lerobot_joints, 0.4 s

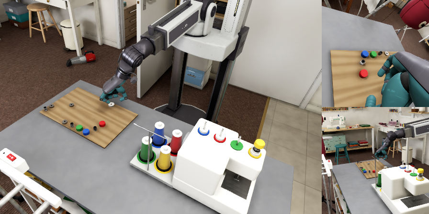R joints 2 80 44 -21 -58 47, 641 -60 132, -9 9 -99, 75 -65 -13, 23, tips 17 19 106, 17 77 105, 7 36 86, -9 31 78, -18 32 70. Torso joints 694. Base. Camera 1201 523 798, -65 -39 -65, -56 82 6
{"j1.pos": 2.1, "j2.pos": 80.2, "j3.pos": 44.3, "j4.pos": -20.8, "j5.pos": -57.7, "j6.pos": 46.7, "grip.pos": 24, "thumb_x.pos": 16.5, "thumb_y.pos": 19.2, "thumb_z.pos": 105.7, "index_x.pos": 16.7, "index_y.pos": 77.0, "index_z.pos": 105.2, "middle_x.pos": 6.6, "middle_y.pos": 36.4, "middle_z.pos": 86.3, "ring_x.pos": -8.7, "ring_y.pos": 31.3, "ring_z.pos": 78.2, "little_x.pos": -17.7, "little_y.pos": 31.9, "little_z.pos": 69.7, "t1.pos": 694.3, "forward.pos": 0.0, "left.pos": 0.0, "turn_left.pos": 0.0}

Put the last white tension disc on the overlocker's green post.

{"j1.pos": 8.4, "j2.pos": 74.5, "j3.pos": 25.7, "j4.pos": -25.0, "j5.pos": -55.9, "j6.pos": 57.2, "grip.pos": 24, "thumb_x.pos": 16.4, "thumb_y.pos": 19.0, "thumb_z.pos": 105.7, "index_x.pos": 16.7, "index_y.pos": 77.0, "index_z.pos": 105.2, "middle_x.pos": 6.6, "middle_y.pos": 36.0, "middle_z.pos": 85.6, "ring_x.pos": -8.8, "ring_y.pos": 31.2, "ring_z.pos": 77.1, "little_x.pos": -17.5, "little_y.pos": 32.2, "little_z.pos": 70.5, "t1.pos": 694.3, "forward.pos": 0.0, "left.pos": 0.0, "turn_left.pos": 0.0}
